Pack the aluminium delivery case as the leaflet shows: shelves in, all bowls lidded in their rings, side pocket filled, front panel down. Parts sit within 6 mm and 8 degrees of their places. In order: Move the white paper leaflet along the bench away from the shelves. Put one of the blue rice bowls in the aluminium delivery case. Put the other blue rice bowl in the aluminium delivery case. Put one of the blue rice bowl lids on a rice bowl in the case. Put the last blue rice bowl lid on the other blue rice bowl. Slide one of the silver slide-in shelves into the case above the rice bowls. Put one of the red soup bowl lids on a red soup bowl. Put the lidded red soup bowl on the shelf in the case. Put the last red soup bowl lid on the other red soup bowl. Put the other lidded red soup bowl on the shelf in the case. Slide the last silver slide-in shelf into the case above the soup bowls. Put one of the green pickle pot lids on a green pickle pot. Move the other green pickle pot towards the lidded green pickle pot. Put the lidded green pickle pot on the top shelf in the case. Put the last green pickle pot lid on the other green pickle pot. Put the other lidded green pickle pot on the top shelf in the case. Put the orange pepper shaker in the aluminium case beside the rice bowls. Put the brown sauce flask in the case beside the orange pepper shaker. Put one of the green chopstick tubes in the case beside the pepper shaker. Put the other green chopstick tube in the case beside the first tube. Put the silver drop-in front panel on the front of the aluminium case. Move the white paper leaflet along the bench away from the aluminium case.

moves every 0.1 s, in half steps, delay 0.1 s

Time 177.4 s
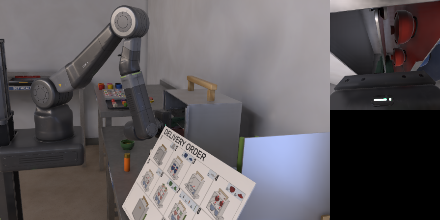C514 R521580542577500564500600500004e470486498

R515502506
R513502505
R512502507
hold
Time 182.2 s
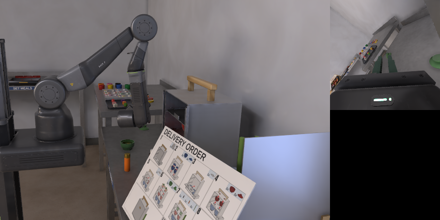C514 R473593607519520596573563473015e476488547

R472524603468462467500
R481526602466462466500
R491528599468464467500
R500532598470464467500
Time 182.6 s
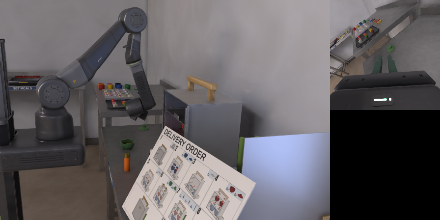C514 R467598629500541591592536484015e463480568

R507534596471466468500
R511532596473470471500
R517532592476474474500
R522530585481478478500
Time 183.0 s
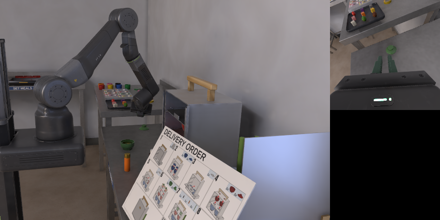C514 R468606651490561579599512504015e452480585

R519524565487486484500
R512514543491492490500
R504506518495496496500
R501500503
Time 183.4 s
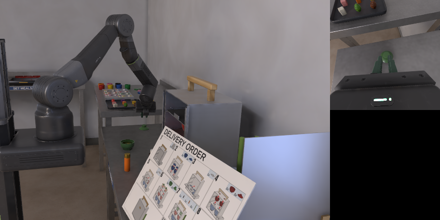C514 R472611666488570570599501516015e447486596

hold
hold
hold
hold
hold
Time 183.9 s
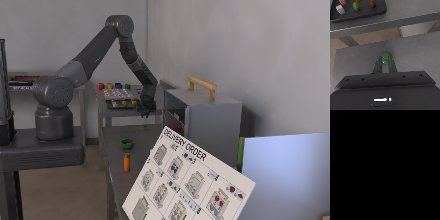C514 R472612667488571569599500516015e447486596

hold
hold
R500498496
R500498494
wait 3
R498508506501500498534
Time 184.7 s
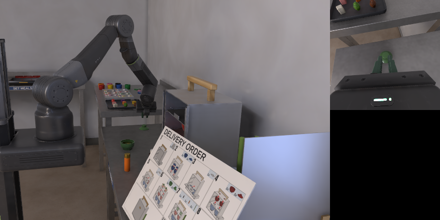C514 R473612667488571569599500516015e447486596

R497520514
R496526516
R496526516
R496524516
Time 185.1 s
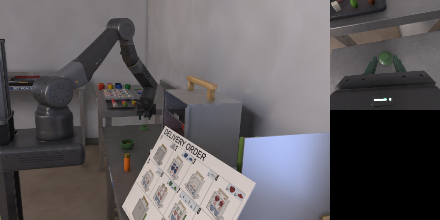C514 R472616670489571570599500516049e448489599

R496526516
R497524514
R496524511
R498520512
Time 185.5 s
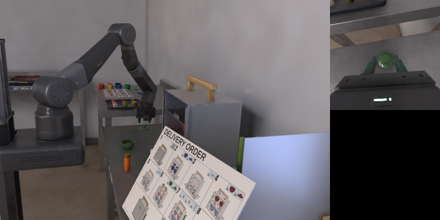C514 R472622673489571570599500516049e449495602

R498520510
R497520507
R498518506
R497510503
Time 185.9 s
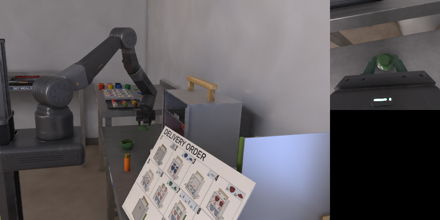C514 R471627676489571570599500516049e449499605

hold
hold
hold
R501498498500500500460
R501498498500500500460
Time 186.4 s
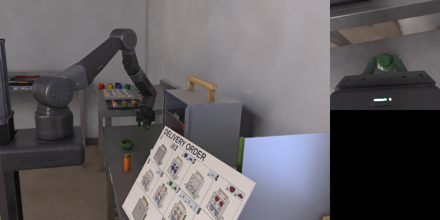C514 R471628676489571570599500516049e450501606

R499498497502500501460
hold
R499498497500500500460
hold
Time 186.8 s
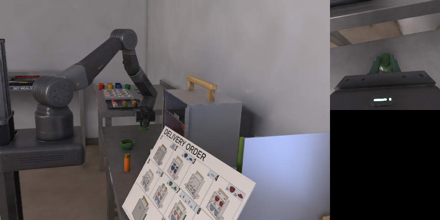C514 R471628676489571570599500516028e450501606

hold
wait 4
R499482497
R496466499500498500500
R483456500500496500500
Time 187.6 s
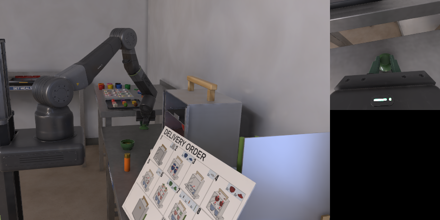C514 R471626676489571570599500516027e449500605

R470458501500492500500
R460462504500490500500
R454470504500488500500
R449470505500488500500
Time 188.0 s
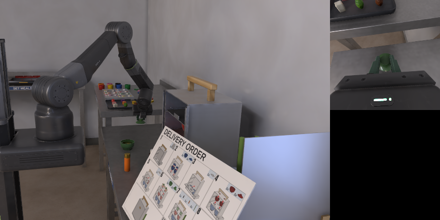C514 R465618677484571569597500522027e445493604

R450470503502488501500
R450470503502486501500
R454470504500486500500
R458474504500488500500
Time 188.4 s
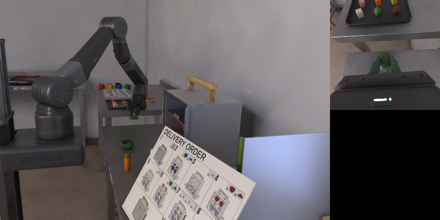C514 R454612678478570567595500532027e439488604

R465478502500492500500
R480486501
R492494499500498500500
hold
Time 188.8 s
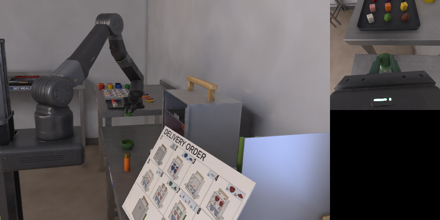C514 R448608679474571566593500536027e434484604

hold
B500498500
B500490500
B500479500
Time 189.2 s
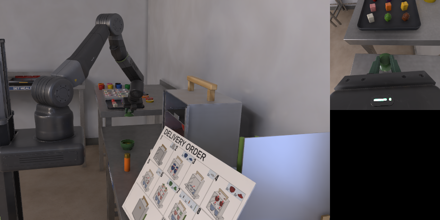C514 R448608679474571566593500537027e434484603

B500468500
B500459500
B500451500
B500445500
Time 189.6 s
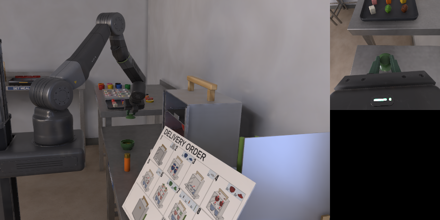C514 R452608664474571566593500537027e438484591

B501439500
B501435500
B500433500
B500433500
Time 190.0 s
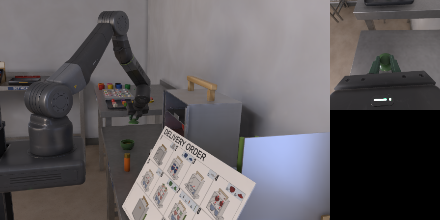C514 R460608638474571566593500537027e445484566

B500435501
B500439501
B500444500
B500450500
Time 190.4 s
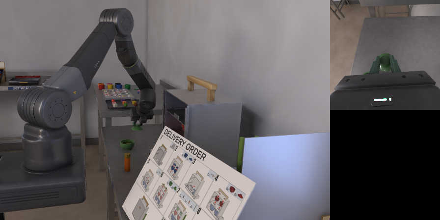C514 R467608611474571566593500537027e452484539

B500458500
B500467500
B501477500
B501488500
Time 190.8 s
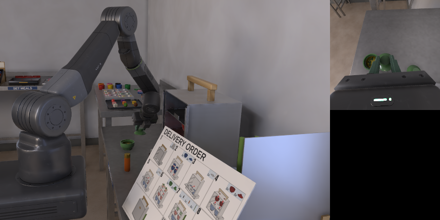C514 R471608594474571566593500537027e457484520

hold
hold
hold
hold
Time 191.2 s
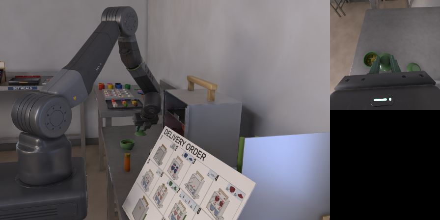C514 R472608593474571566593500537027e458484518

hold
hold
hold
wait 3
R485506499
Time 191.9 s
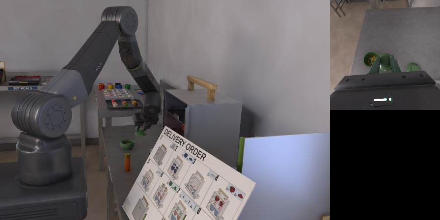C514 R472608593474571566593500537027e458484518

R470514500
R460518500
R454520498
R451522499
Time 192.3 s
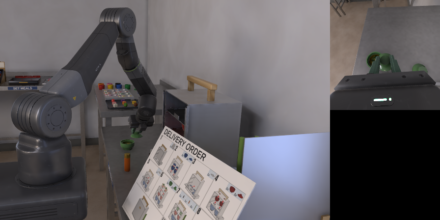C514 R466612593474571566593500537027e457485519

R456522498
R460518498
R468516499
R481514499
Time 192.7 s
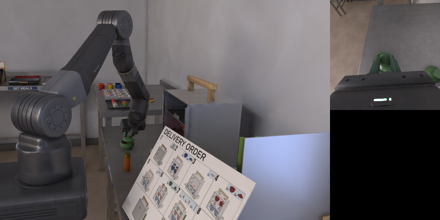C514 R457617593474571566593500537027e453487523

R493514497
R499512497
R501510498
R501508498
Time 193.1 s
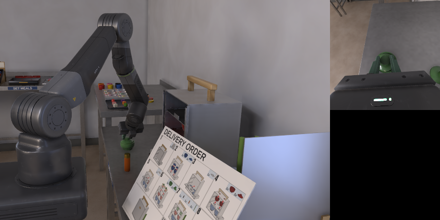C514 R455619593474571566593500537027e453489525

hold
R499498497
hold
R499498497500500500512
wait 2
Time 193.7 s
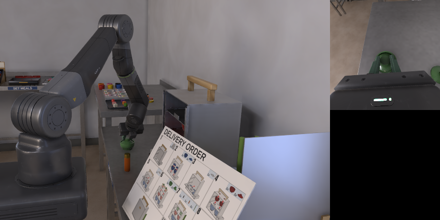C514 R455621593474571566593500537027e454490525

hold
hold
hold
R502480490500500500540
R506462479500502500540
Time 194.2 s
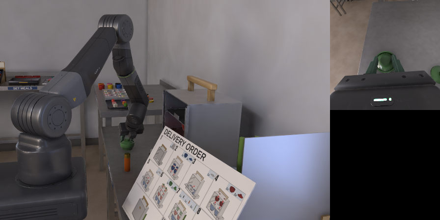C514 R455621593474571566593500537039e454490525

R513442464500504500531
R521428455498504499500
R527420446496504499500
R528416438494506500500
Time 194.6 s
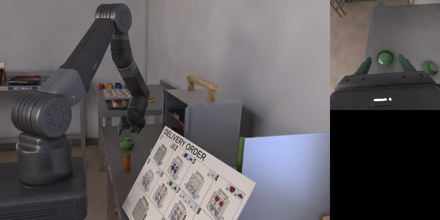C514 R458609587475571566594500535081e453480517

R531416435494508500500
R533418434494508498500
R536420432494506498500
R536420432494506500500
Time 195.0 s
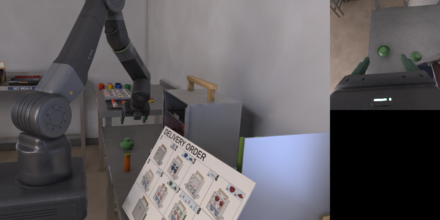C514 R465591573479574564595501530092e448465500

R541422432494506500500
R544424433494506498500
R546424434494506498500
R550424435494506500500
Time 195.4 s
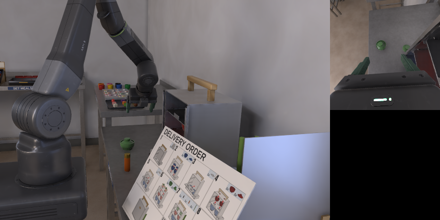C514 R474574559483577562597501526092e443454483

R556426436494506500500
R560428437494506498500
R563432440494506498500
R564434443496506499500
